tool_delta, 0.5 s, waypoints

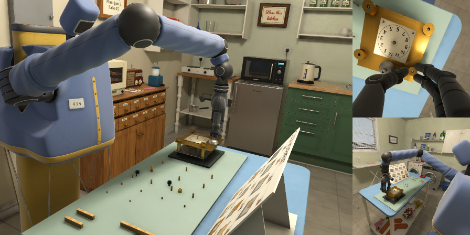R 197 368 1143, 0 100 0, 20 0 98, 12, tips 0 -18 177, 15 17 177, -15 16 179. Base. Camera 472, 2 26 96, 100 -8 0

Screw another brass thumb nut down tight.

R502502500500500601488t500506498i500498499m500495498 B500500500
